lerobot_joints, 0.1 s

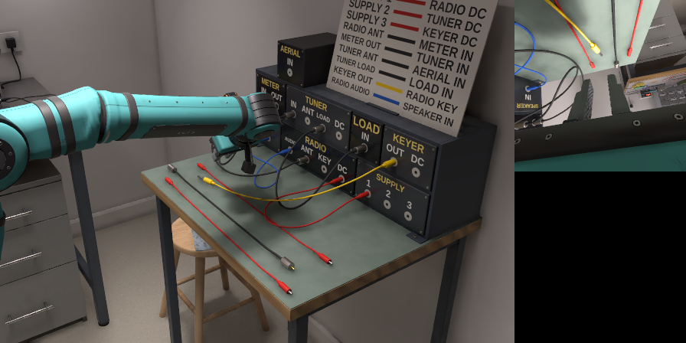R joints 5 12 91 48 77 -96, 806 100 122, 13 72 -68, -98 18 0, 23. Camera 15 -841 688, 62 64 -45, 72 -70 -1
{"j1.pos": 4.8, "j2.pos": 12.3, "j3.pos": 91.0, "j4.pos": 48.4, "j5.pos": 76.7, "j6.pos": -96.2, "grip.pos": 21}

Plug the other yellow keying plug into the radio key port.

{"j1.pos": 3.9, "j2.pos": 13.3, "j3.pos": 89.7, "j4.pos": 48.2, "j5.pos": 78.1, "j6.pos": -96.9, "grip.pos": 21}
